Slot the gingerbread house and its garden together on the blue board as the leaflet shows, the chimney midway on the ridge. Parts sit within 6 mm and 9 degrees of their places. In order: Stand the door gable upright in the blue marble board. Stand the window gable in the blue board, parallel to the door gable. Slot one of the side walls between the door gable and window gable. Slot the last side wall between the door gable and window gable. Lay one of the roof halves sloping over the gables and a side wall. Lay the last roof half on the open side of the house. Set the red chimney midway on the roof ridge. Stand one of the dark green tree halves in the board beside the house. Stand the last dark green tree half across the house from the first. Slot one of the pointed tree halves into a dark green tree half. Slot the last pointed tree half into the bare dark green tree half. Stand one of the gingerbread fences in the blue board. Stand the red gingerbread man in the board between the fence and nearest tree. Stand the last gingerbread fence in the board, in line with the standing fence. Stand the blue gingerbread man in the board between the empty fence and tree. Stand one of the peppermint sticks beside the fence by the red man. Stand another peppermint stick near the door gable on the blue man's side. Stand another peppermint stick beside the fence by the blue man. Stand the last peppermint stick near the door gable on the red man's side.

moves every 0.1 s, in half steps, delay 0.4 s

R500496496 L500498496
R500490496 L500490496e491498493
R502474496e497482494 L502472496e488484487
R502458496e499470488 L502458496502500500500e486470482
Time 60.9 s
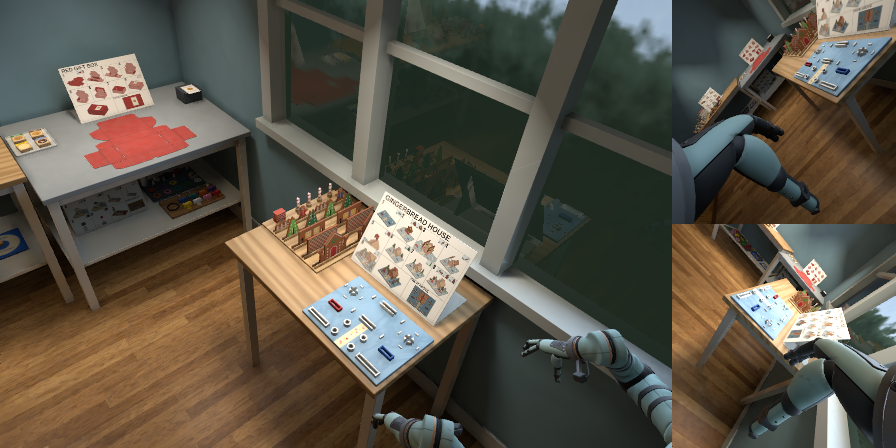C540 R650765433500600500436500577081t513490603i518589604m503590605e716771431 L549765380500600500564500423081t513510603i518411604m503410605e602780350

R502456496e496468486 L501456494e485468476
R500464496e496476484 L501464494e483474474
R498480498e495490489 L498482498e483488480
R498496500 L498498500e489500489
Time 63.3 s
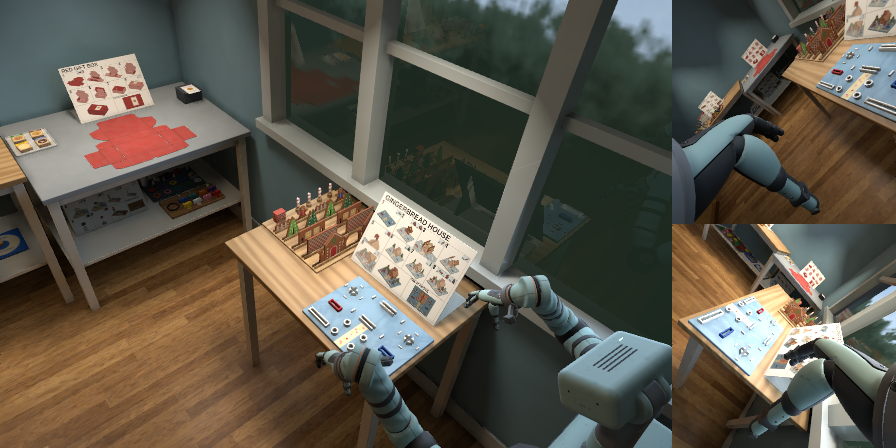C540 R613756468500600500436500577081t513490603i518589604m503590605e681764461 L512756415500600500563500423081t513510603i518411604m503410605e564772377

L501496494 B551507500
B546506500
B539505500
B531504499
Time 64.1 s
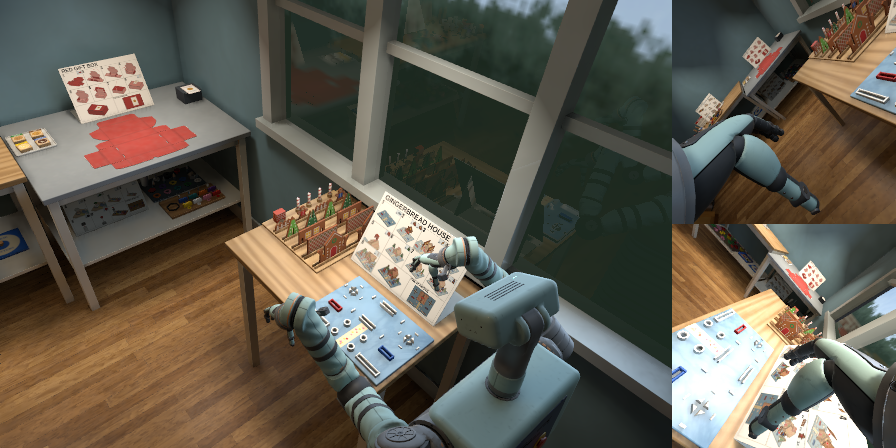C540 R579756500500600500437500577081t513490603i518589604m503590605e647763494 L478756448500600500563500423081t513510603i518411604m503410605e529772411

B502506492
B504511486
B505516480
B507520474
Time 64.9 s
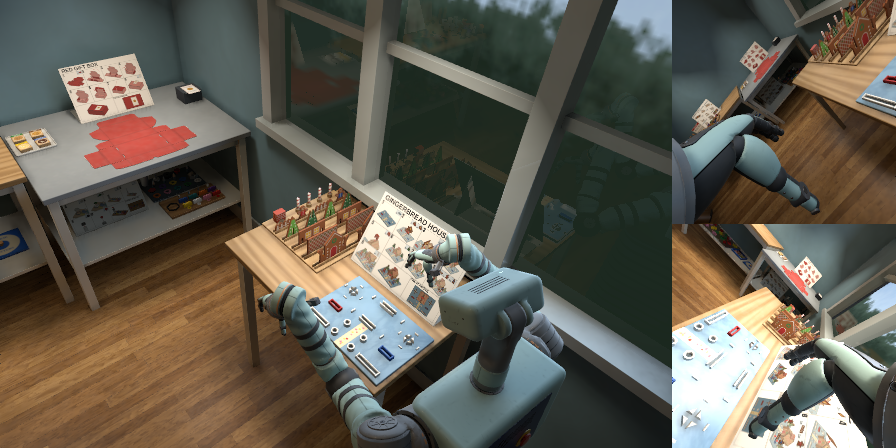C540 R577756503500600500441500580081t513490603i518589604m503590605e641763495 L472756455500600500559500419081t513510603i518411604m503410605e520772417

B517540447
R496496497 B518543443
B520546438
B521549434
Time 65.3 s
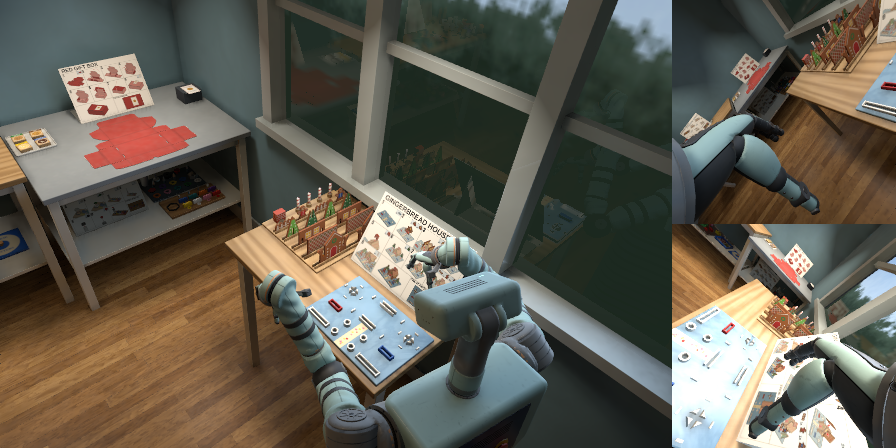C540 R578756501500600500451500587081t513490603i518589604m503590605e641763486 L468756466500600500549500413081t513510603i518411604m503410605e512772422

B522552431
B524554427
B526556424
B526559422
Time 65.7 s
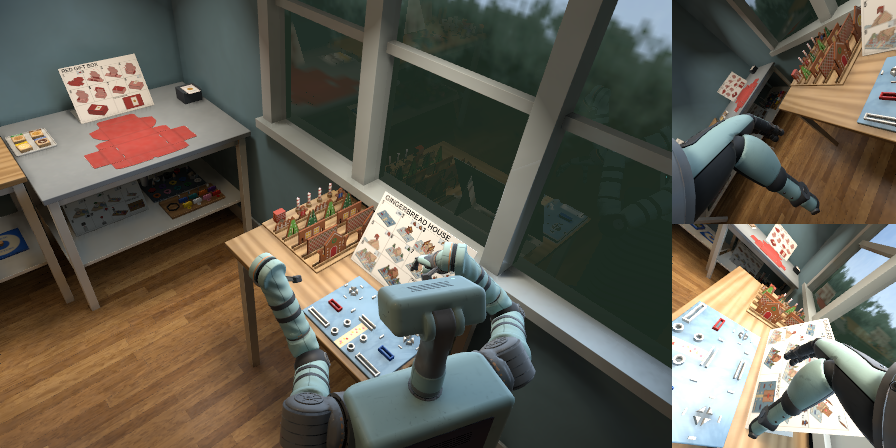C540 R578755497500600500467500594081t513490603i518589604m503590605e638763472 L464756483500600500533500405081t513510603i518411604m503410605e500772431

B527560420
B528561418
B528562417
B528562416
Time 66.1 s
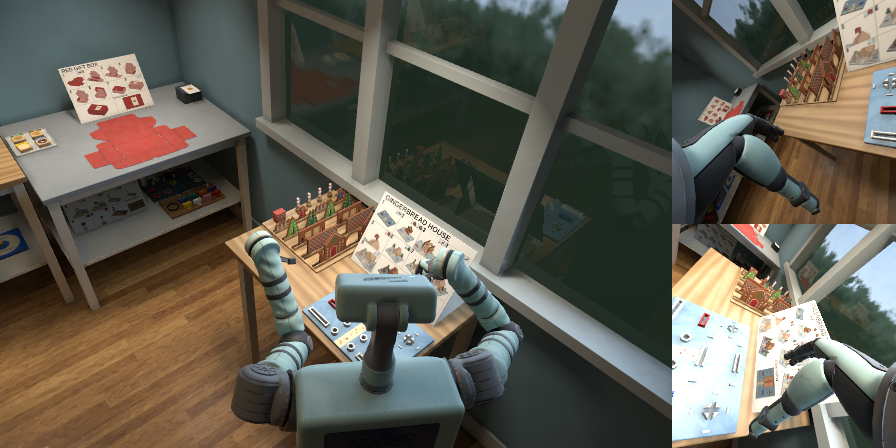C540 R578755492500600500489500599081t513490603i518589604m503590605e632763455 L465756504500600500511500401081t513510603i518411604m503410605e488772446

B529562415
B529563415
B528562416
B528561417
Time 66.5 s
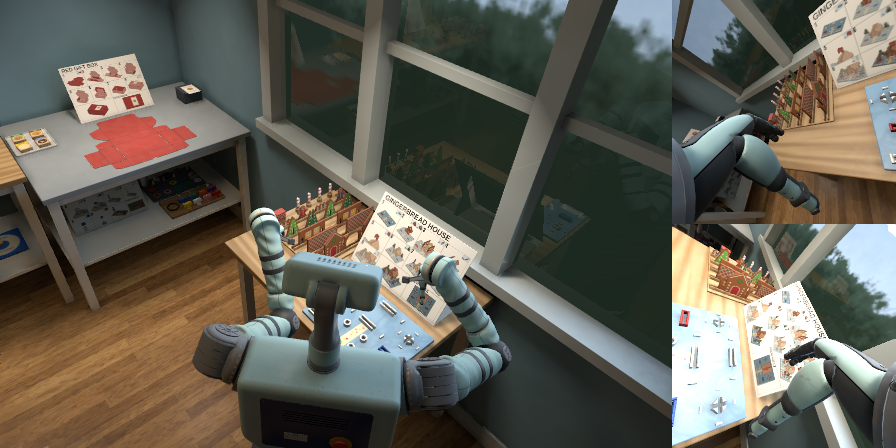C540 R577755488500600500514500599081t513490603i518589604m503590605e619764438 L469756528500600500485500401081t513510603i518411604m503410605e477772465

B527561419
B527560420
B526558422
B525556425
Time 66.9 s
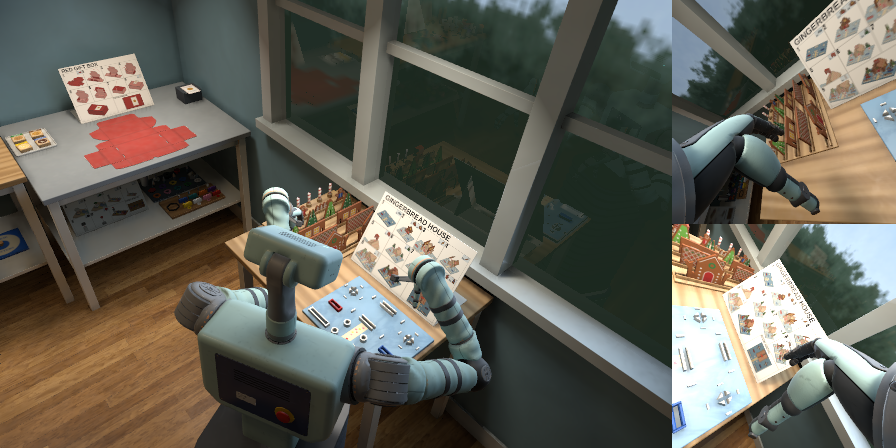C540 R574755483500600500539500592081t513490603i518589604m503590605e603764424 L481756550500600500460500408081t513510603i518411604m503410605e473772487

B524554428
B523551431
B521548435
B520546439
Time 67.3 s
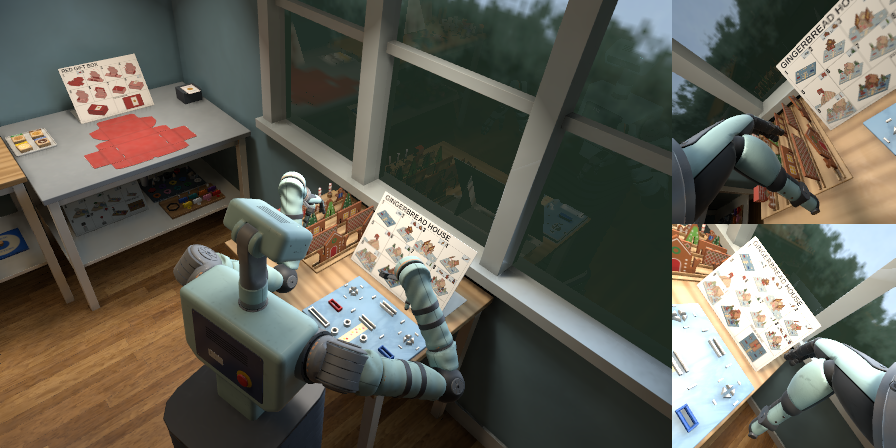C540 R572755480500600500558500581081t513490603i518589604m503590605e584763416 L494756565500600500442500419081t513510603i518411604m503410605e474772508

B518543443
B516539448
B515535453
B513532458
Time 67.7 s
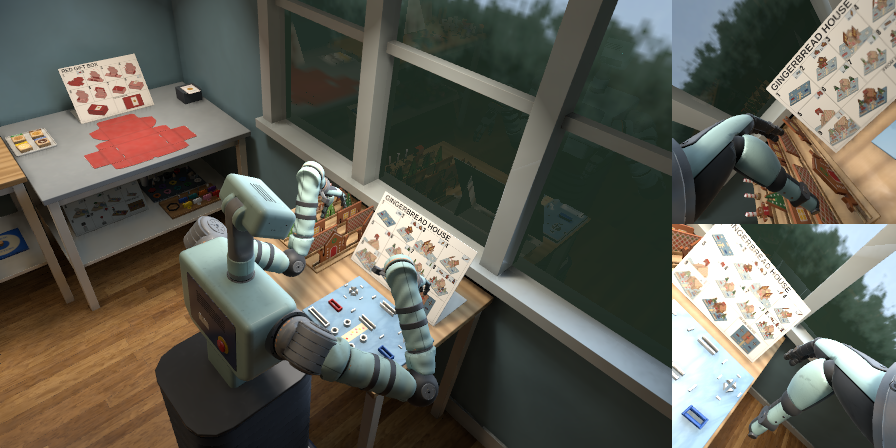C540 R568755478500600500574500567081t513490603i518589604m503590605e567763412 L511756577500600500426500433081t513510603i518411604m503410605e478772526

B511528463
B509523469
B508519475
B506515481
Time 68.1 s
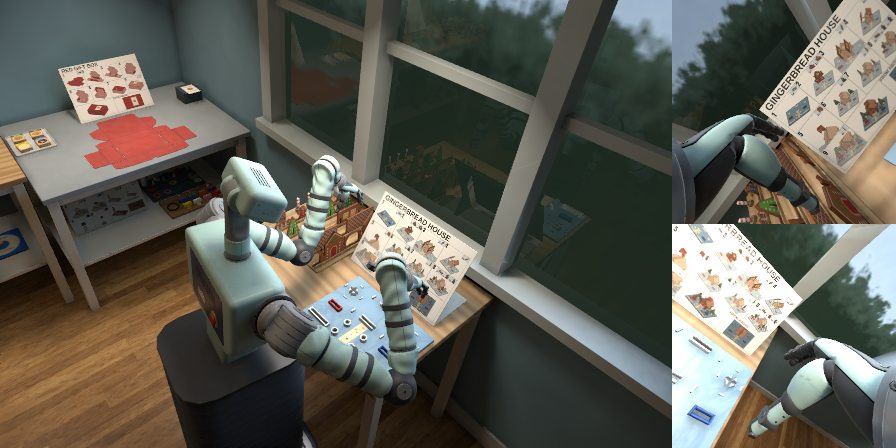C540 R565755477500600500585500553081t513490603i518589604m503590605e554763412 L526756584500600500415500447081t513510603i518411604m503410605e485772538

B504510486
B502505492
hold
hold
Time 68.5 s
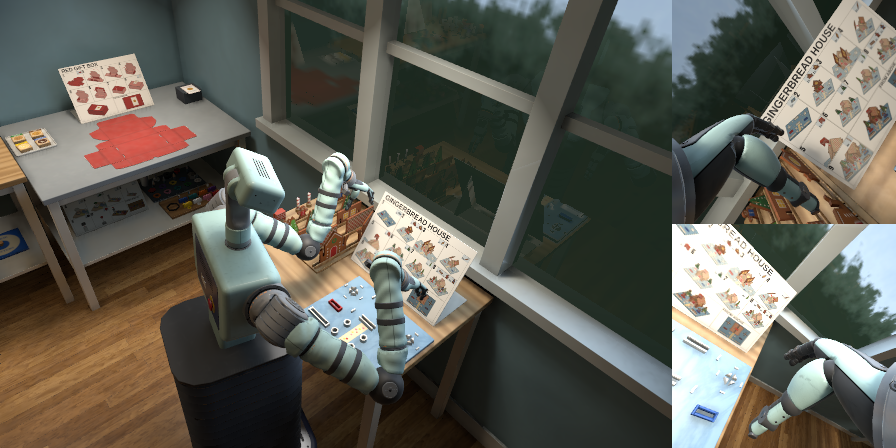C540 R564755476500600500589500545081t513490603i518589604m503590605e546763413 L535756587500600500411500455081t513510603i518411604m503410605e489772545

hold
hold
hold
R504486483500506500500
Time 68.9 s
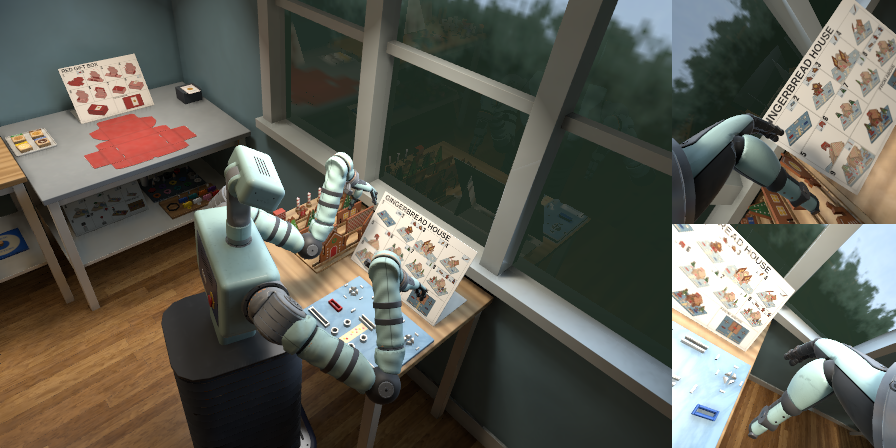C540 R564755476500600500590500543081t513490603i518589604m503590605e544763413 L537756587500600500410500457081t513510603i518411604m503410605e491772547

R509478457500512500500
R514478430500518500500
R518482413500524500500
R518488403500528500500
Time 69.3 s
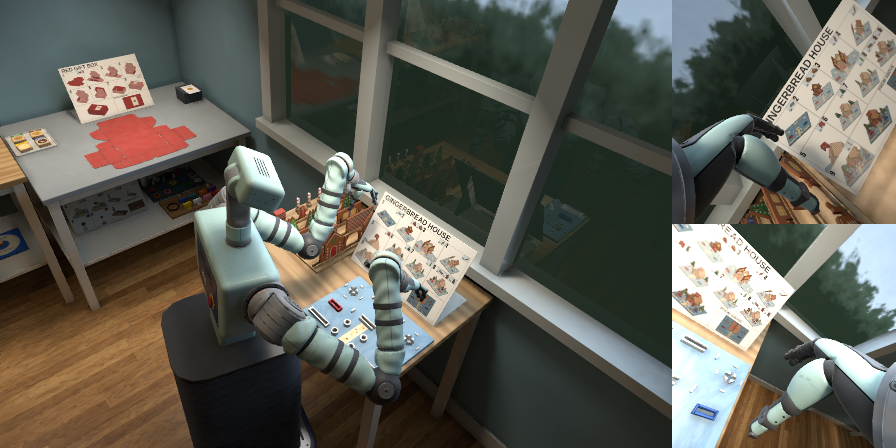C540 R564756475500600500590500543081t513490603i518589604m503590605e544763413 L537756587500600500410500457081t513510603i518411604m503410605e491772547

R516490399498532498500
R512492398498534498500
R510494396498536500500
R505498395498536500500
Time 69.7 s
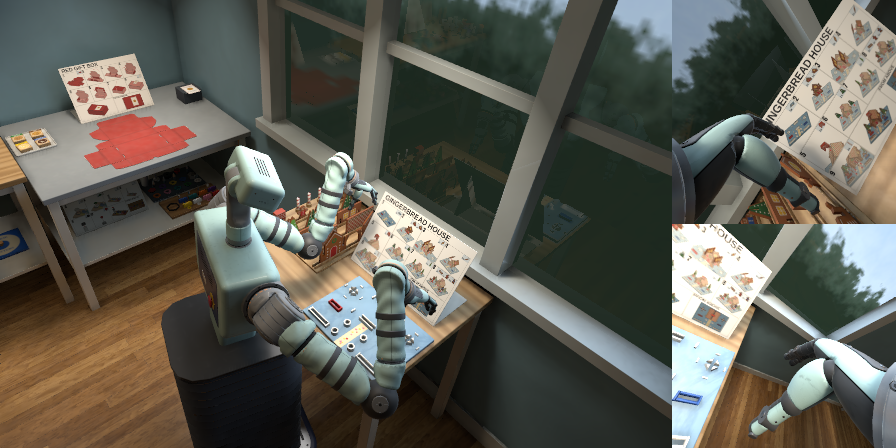C540 R568751459500600501596500529081t513490603i518589604m503590605e541759402 L537756587500600500410500457081t513510603i518411604m503410605e491772547

R499500395498536500500
R495500394498536500500
R491502394498534500500
R488506403498530500500
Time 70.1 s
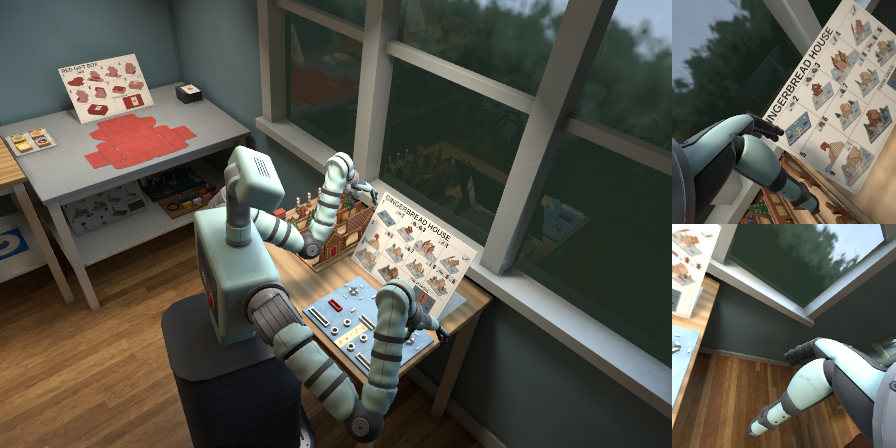C540 R571751436500600501600500504081t513490603i518589604m503590605e531758387 L537756587500600500410500457081t513510603i518411604m503410605e491772547

R487510413498526500500
R488514433498520500500
R488516451496514500500
R493510475
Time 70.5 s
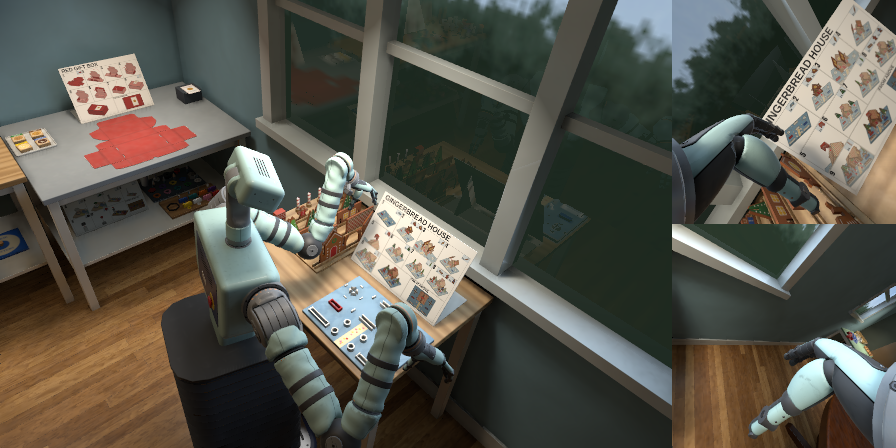C540 R570751416500600501598501481081t513490603i518589604m503590605e518759376 L537756587500600500410500457081t513510603i518411604m503410605e491772547

hold
hold
hold
hold
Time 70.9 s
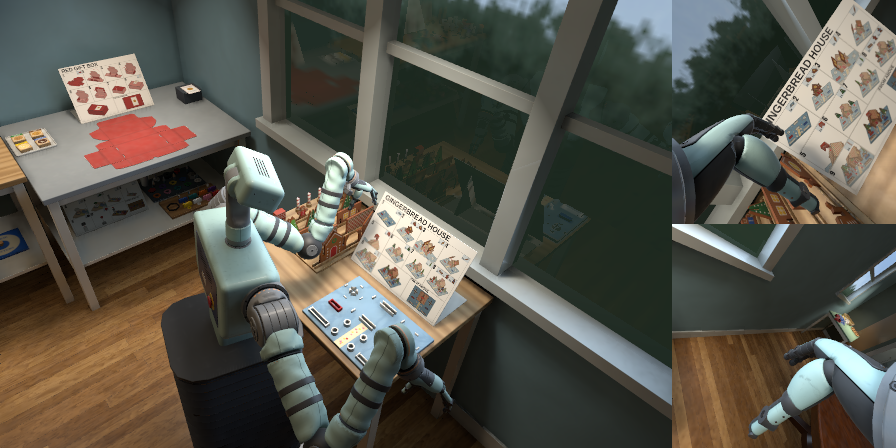C540 R568755400499600500594501466081t513490603i518589604m503590605e509763372 L537756587500600500410500457081t513510603i518411604m503410605e491772547

hold
R494494503
hold
hold
R496496500
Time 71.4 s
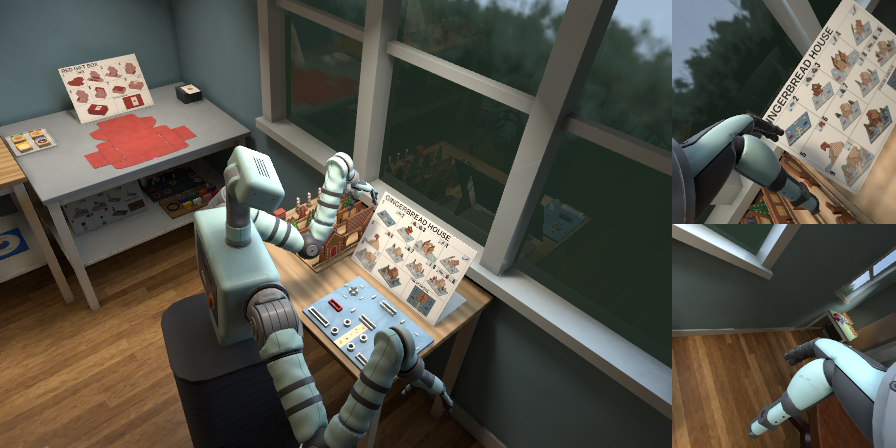C540 R568755399499600500594501466081t513490603i518589604m503590605e508764372 L537756587500600500410500457081t513510603i518411604m503410605e491772547

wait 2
L498494502502500498500
L501482506505504493500
L505466509511510489500
L512448513518516482500
L516432512523522477500e490494568
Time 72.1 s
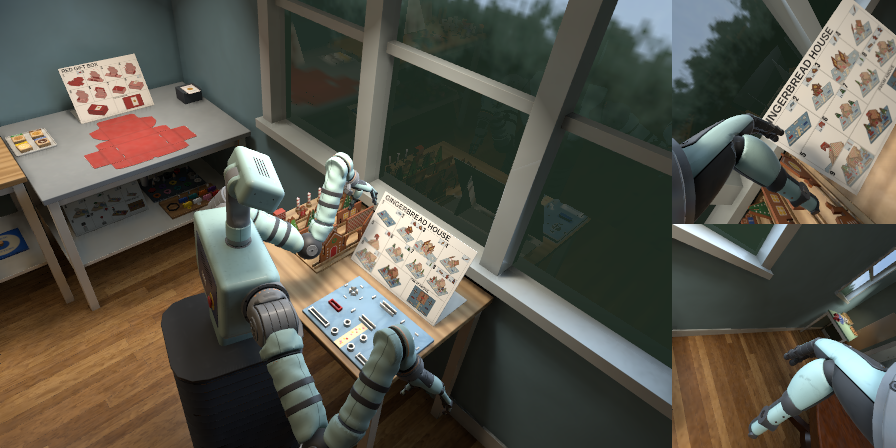C540 R568755399499600500594501466081t513490603i518589604m503590605e508763372 L537756587500600500410500457081t513510603i518411604m503410605e491772547

L515422508531528474500e482490585
L514416498537536473500e474486598
L510418485543544477500e465480607
L507430471548550482500e455472612
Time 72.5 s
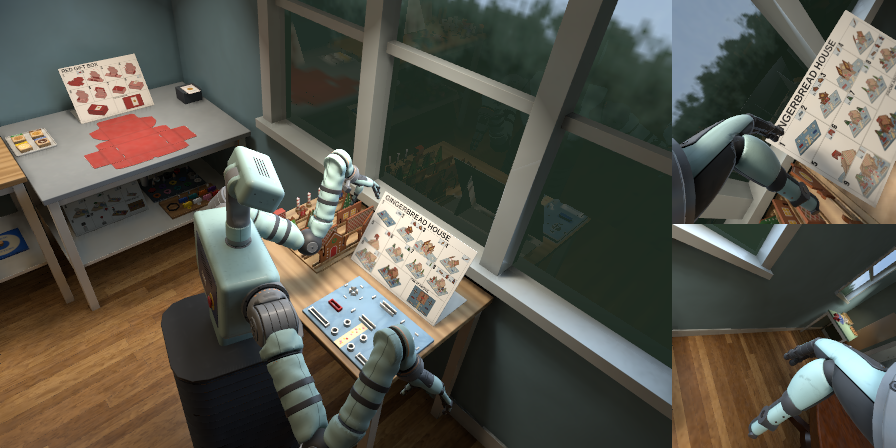C540 R568755399499600500594501466081t513490603i518589604m503590605e508763372 L539749589509599508408511464081t513510603i518411604m503410605e490772553

L503450459549554488500e442462616
L496476450548558496500e429452615
L486506449543560507500e419442609
L474538455536558518500e407434598
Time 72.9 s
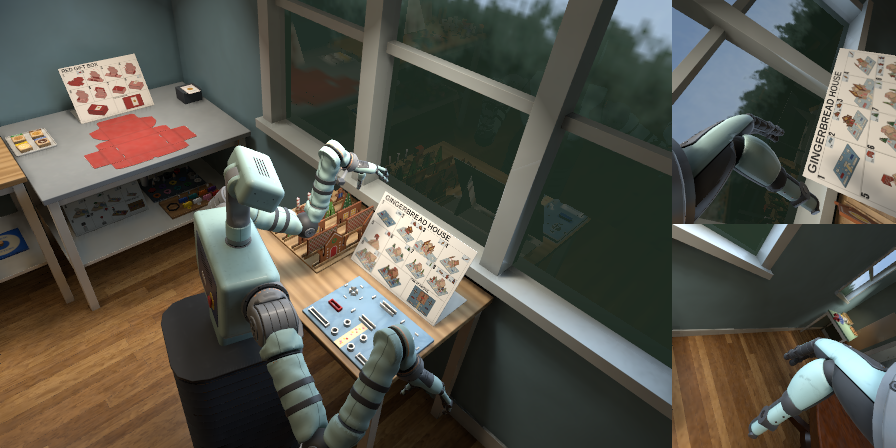C540 R568755400499600500594501466081t513490603i518589604m503590605e508763372 L544732589531590530406534495081t513510603i518411604m503410605e485768573

L464562466527552525500e400428587
L451576482518546530500e396424571
L439584495508538531500e392422555
L431582508498526532500e392420541
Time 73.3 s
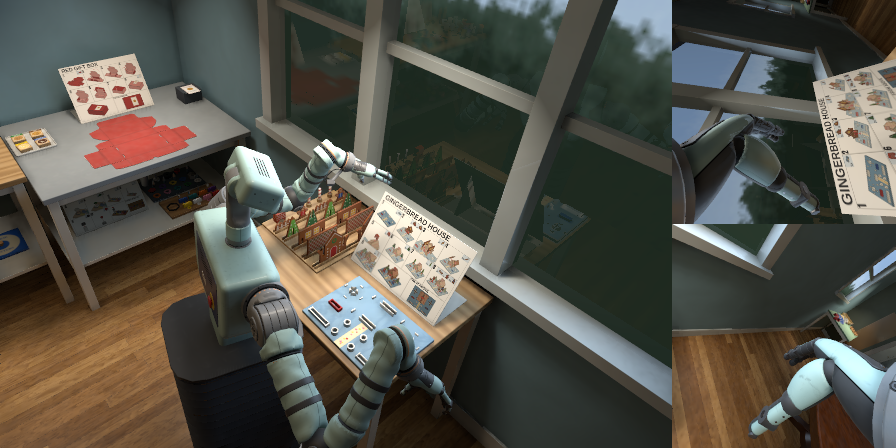C540 R568755399499600500594501466081t513490603i518589604m503590605e508763372 L544726579549576543415529545081t513510603i518411604m503410605e471758598

L428574519492516531500e398424526
L428562525487508526500e403428514
L433548526483502522500e412434505
L441536525484496518500e429446499
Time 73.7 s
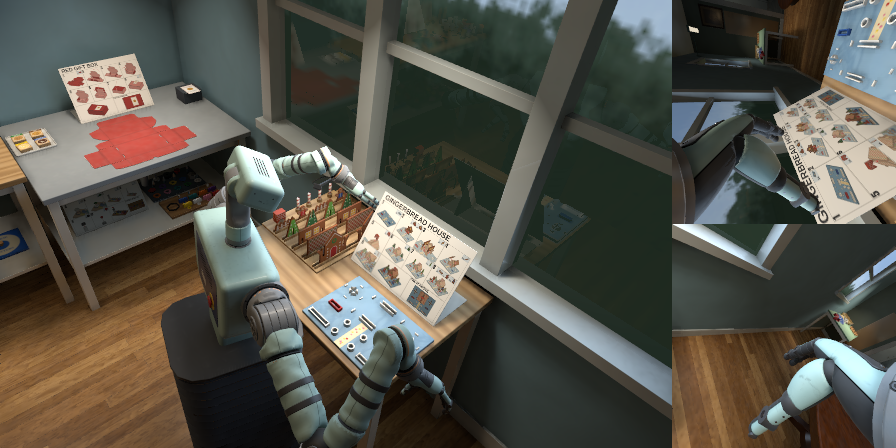C540 R568755400499600500594501466081t513490603i518589604m503590605e508763372 L535742574547579540433503574081t513510603i518411604m503410605e449741614

L451526524485492512500e444454491
L462516521489492507500e455464491
L474510515493494505500e469478494
L485504508494496503500
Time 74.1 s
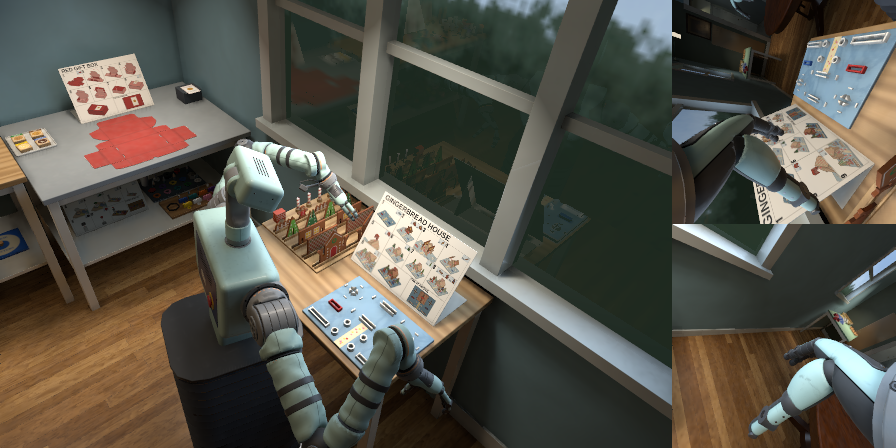C540 R567755400499600500594500466081t513490603i518589604m503590605e508763372 L521756578535588531438497579081t513510603i518411604m503410605e428725618

hold
hold
hold
hold
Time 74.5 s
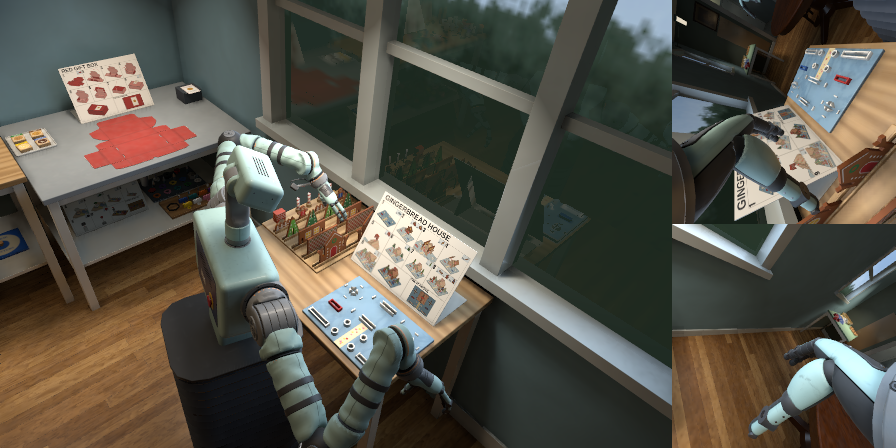C540 R567755400499600500594500466081t513490603i518589604m503590605e508763372 L511761582527593524435499576081t513510603i518411604m503410605e417717616

L496496498
L494494499
hold
hold
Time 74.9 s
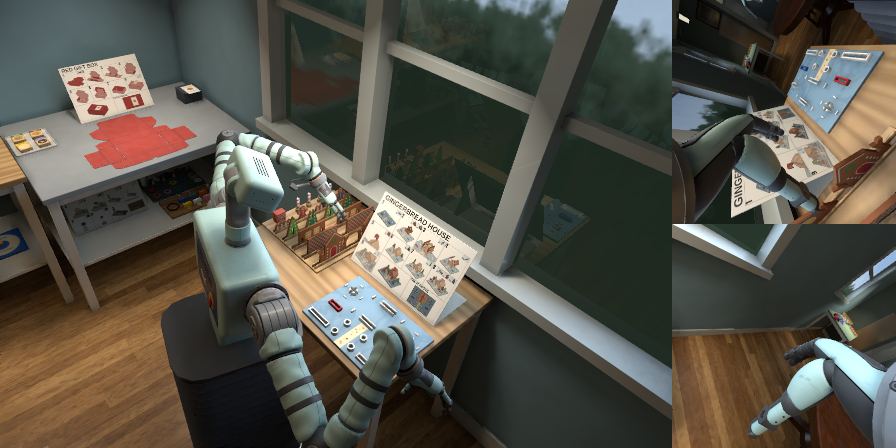C540 R568755400499600500594501466081t513490603i518589604m503590605e508763372 L510762583526594522434500575081t513510603i518411604m503410605e417717616

L498498500m500501500
L498508500t500494501i500506501m500506500
L496520498t500489501i500511501m500512500
L496542498t500489501i500512501m500512500
L496562498502500500500t500488500i500511500m500512500
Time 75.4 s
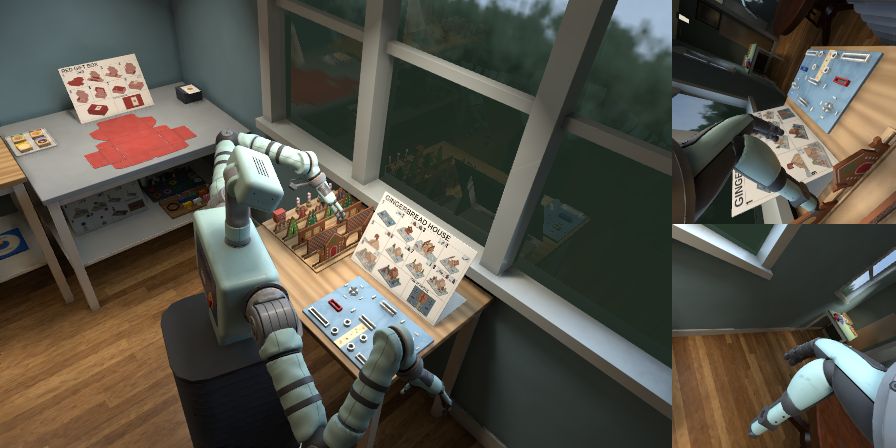C540 R567755400499600500594500466081t513490603i518589604m503590605e508763372 L510762583526594522434500575081t513510603i518411604m503410605e416717616

L496568498t500489500i500511500m500512500
L498564498t500488500i500511500m500512500
L500552500t500488500i500511500m500512500
L500538502t500489500i500512500m500512500
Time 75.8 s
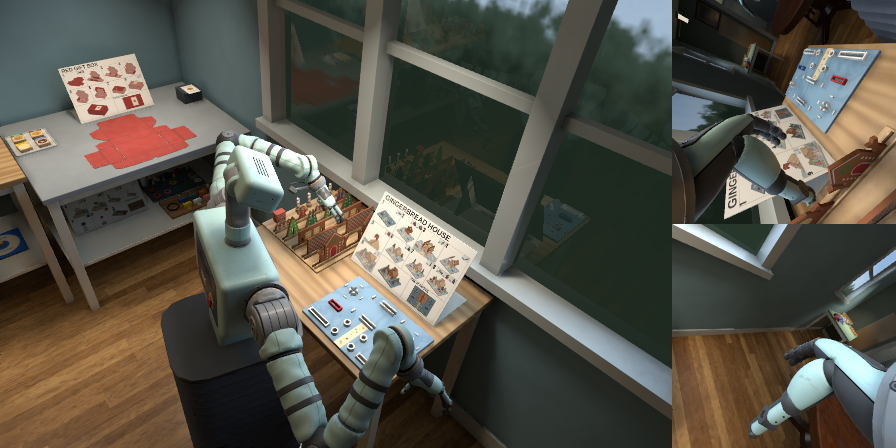C540 R568755400499600500594500466081t513490603i518589604m503590605e508763372 L510765583526594522434500575071t513503605i518419606m503419605e416719616

L500520502t500490500i500506500m500505500
Lt500497500i500506500m500505500
Lt500497500m500503500
Lt500498499i500503499m500502499
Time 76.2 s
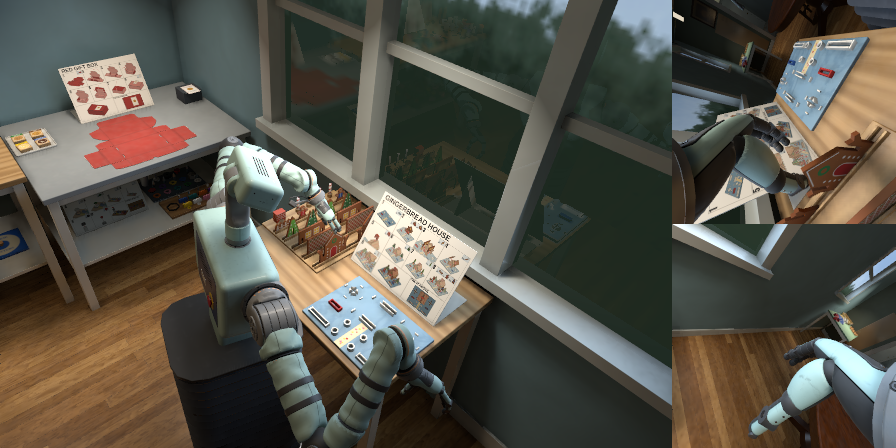C540 R568755400499600500594500466081t513490603i518589604m503590605e508763372 L510781583526594523434500575041t513488605i518434606m504435605e418725617

L498498500t500498500i500501500m500501500
L496508502t500497499i500503499m500501499
L499520506t500492499i500506499m500503500
L503532510t500499500i500501500m500501500
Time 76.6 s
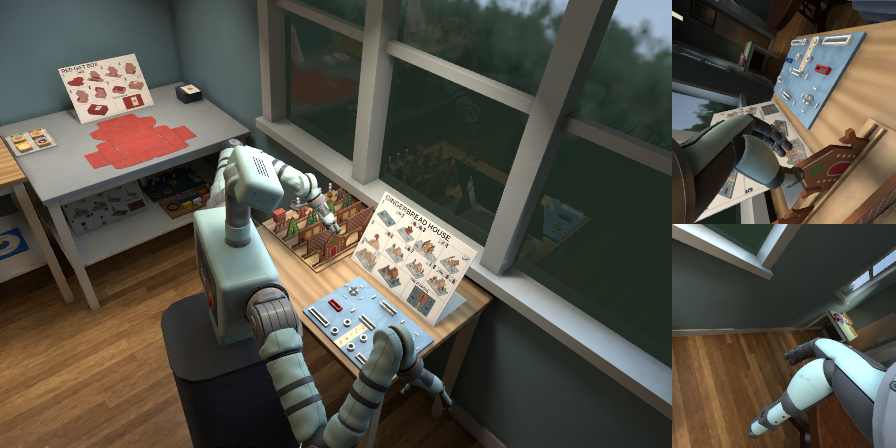C540 R567755400499600500594500466081t513490603i518589604m503590605e508763372 L510784583526594523434500575025t513480605i518443606m504442605e419727617

L507544511i500498501
L509544511i500496501
L509538509m500499500
L505522505
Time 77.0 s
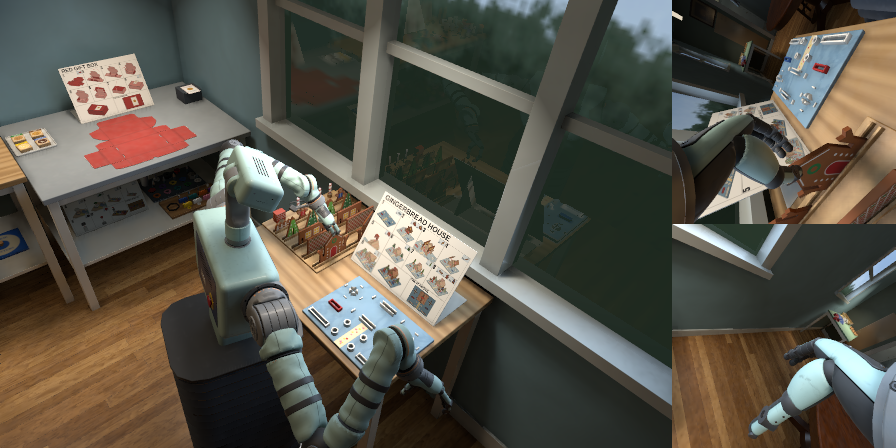C540 R567755400499600500594500466081t513490603i518589604m503590605e508763372 L510787584526594523434500575019t513476604i518446605m504444605e419728617

L500506502
hold
hold
Lt500495501i501504501m500504501
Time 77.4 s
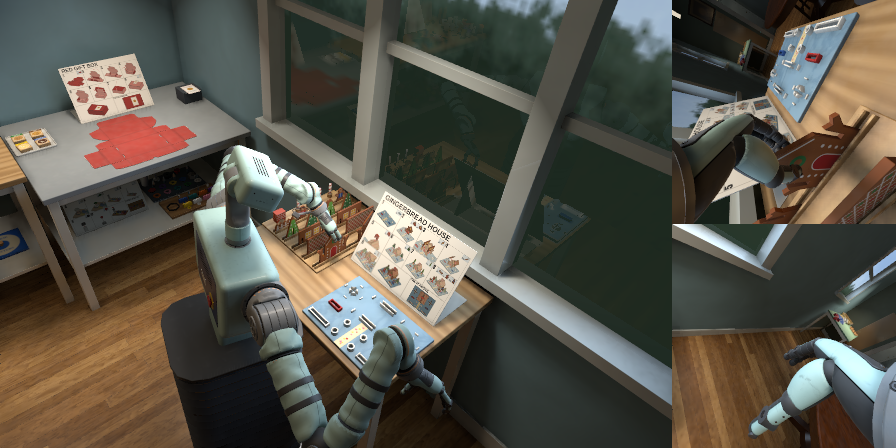C540 R568755400499600500594500466081t513490603i518589604m503590605e508763372 L512796586526594523434500575020t513477604i518444606m504444605e421735617

Li501504501
Lt500495500
Lt501492499i500504500m500504500
Lt501493499i499505499m500504500
Lt501494499i499505499m500504500
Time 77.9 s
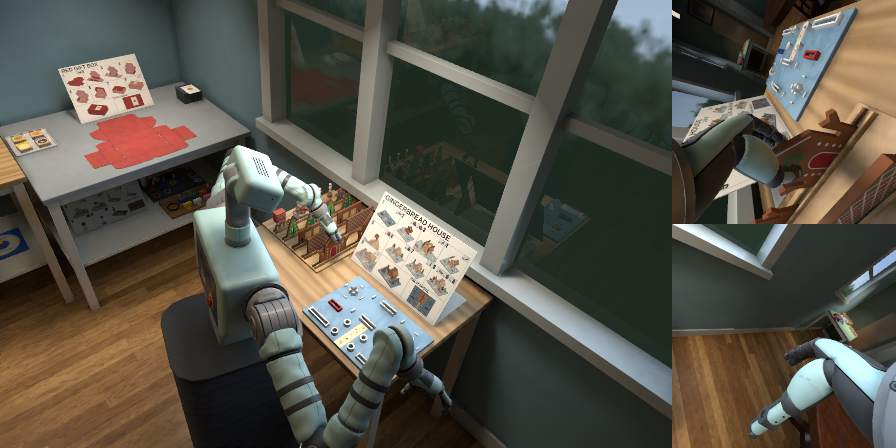C540 R567755400499600500594500466081t513490603i518589604m503590605e508763372 L513797586526594523434500575019t513476605i518444606m504444605e421736617

Li499505499m500505500
Lt500495499i500505499m500505499
Lt500492498i500505499m500506498
Lt500489497
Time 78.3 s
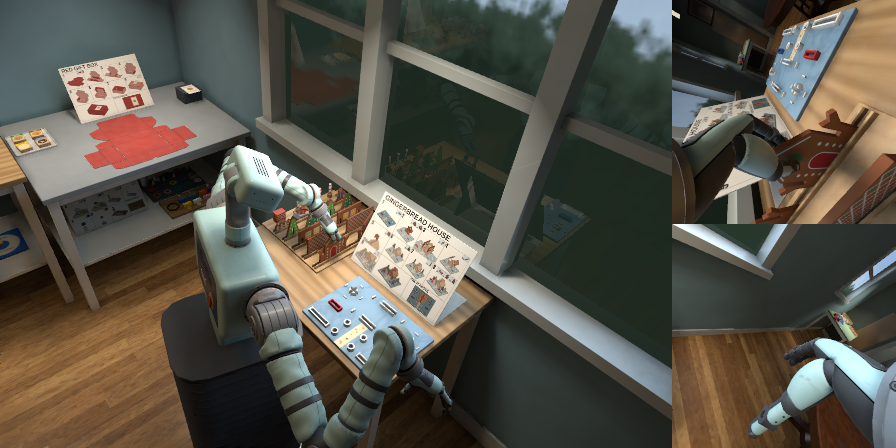C540 R567755400499600500594500466081t513490603i518589604m503590605e508763372 L513797586526594523434500575006t514469604i518450606m504450606e421736617

Lt500488496
Lt499488496
L498496500
L498484500
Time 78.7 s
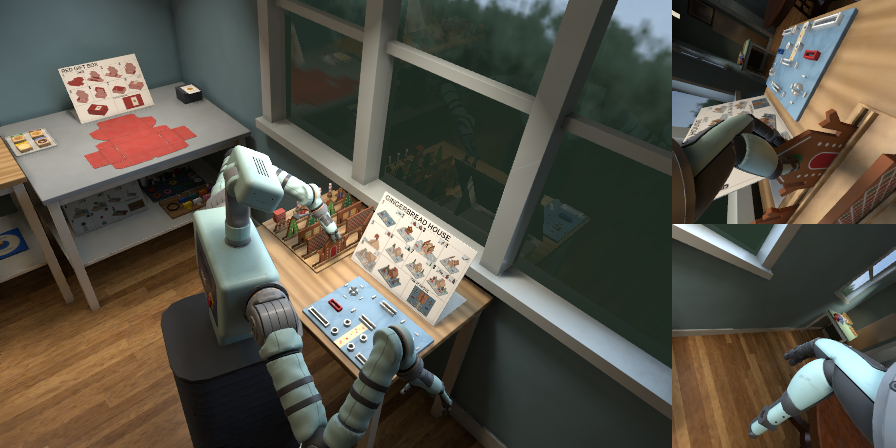C540 R567755400499600500594500466081t513490603i518589604m503590605e508763372 L513797586526594523434500575003t513468605i518452606m503452606e421736617

L498470500
L498462500
L498462498
L498476498
